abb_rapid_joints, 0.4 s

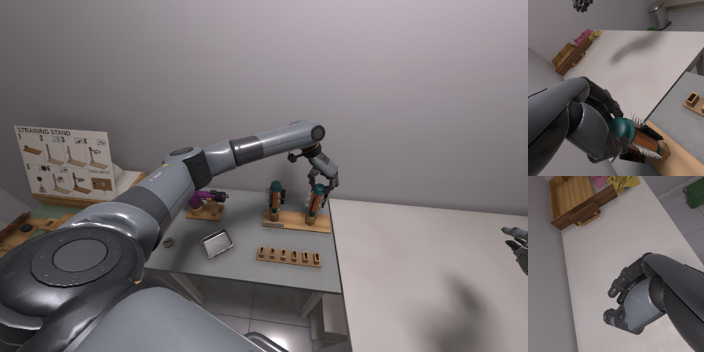R joints 4 43 1 123 22 -89 145, 576 -396 341, 79 31 -54, -8 -81 -58, 17, tips 17 30 124, 25 64 124, 6 63 124, -13 40 66. L joints 59 39 -52 77 95 -68 -50, 627 60 242, 0 1 -100, -3 100 1, 28, tips 17 -25 123, 25 -69 124, 6 -69 124, -13 -41 58. Torso joints 798. Base. Camera 123 37 756, 64 32 -70, 44 -90 0
T_ROB_R: MoveAbsJ [3.8,43.3,0.5,122.8,22.3,-88.7,144.9], vmax, fine, tool0;
T_ROB_R: g_MoveTo 17.2;
T_ROB_R: Set_thumb [16.6,29.8,123.8];
T_ROB_R: Set_index [25.0,63.9,124.3];
T_ROB_R: Set_middle [5.6,63.2,124.4];
T_ROB_R: Set_ring [-13.1,40.1,66.4];
T_ROB_L: MoveAbsJ [59.3,38.7,-52.4,77.1,95.5,-68.3,-49.7], vmax, fine, tool0;
T_ROB_L: g_MoveTo 27.9;
T_ROB_L: Set_thumb [16.9,-24.5,123.0];
T_ROB_L: Set_index [25.5,-68.5,124.1];
T_ROB_L: Set_middle [5.6,-69.3,124.2];
T_ROB_L: Set_ring [-13.4,-41.1,57.7];
Set_torso [798.2];
Set_base [0.0,0.0,0.0];

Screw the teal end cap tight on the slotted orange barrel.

T_ROB_R: MoveAbsJ [3.8,43.3,0.5,122.9,22.3,-88.9,144.9], vmax, fine, tool0;
T_ROB_R: g_MoveTo 17.3;
T_ROB_R: Set_thumb [17.3,30.1,123.8];
T_ROB_R: Set_index [24.9,63.9,124.3];
T_ROB_R: Set_middle [5.6,63.1,124.4];
T_ROB_R: Set_ring [-13.2,39.9,66.1];
T_ROB_L: MoveAbsJ [63.8,31.9,-51.0,63.5,101.4,-80.4,-71.1], vmax, fine, tool0;
T_ROB_L: g_MoveTo 30.9;
T_ROB_L: Set_thumb [17.0,-23.4,123.1];
T_ROB_L: Set_index [25.5,-70.7,124.3];
T_ROB_L: Set_middle [5.6,-71.3,124.4];
T_ROB_L: Set_ring [-13.2,-41.0,57.7];
Set_base [0.1,0.0,0.0];
